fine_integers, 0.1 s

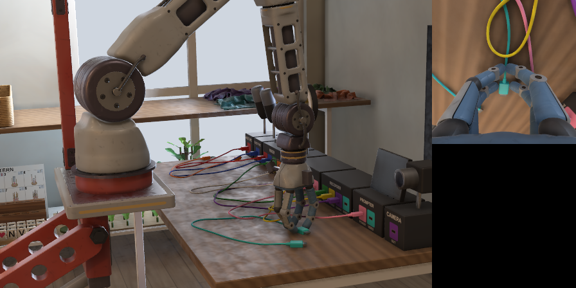R 683 33 16, 0 0 -100, 93 36 0, 0, tips 19 -4 148, 18 10 148, -18 18 147, -18 -19 146. Base. Camera 70 -1402 527, 28 94 -20, 96 -29 -3
68252,3266,1627,17771,25848,24,0,1873,-406,14813,1842,1036,14813,-1842,1781,14662,-1842,-1892,14615,0,0,0

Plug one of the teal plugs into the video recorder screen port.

68190,3239,1281,17766,25841,-50,0,1872,2661,12653,1842,-3069,11756,-1842,-2216,12197,-1842,2002,12303,6,2,-6
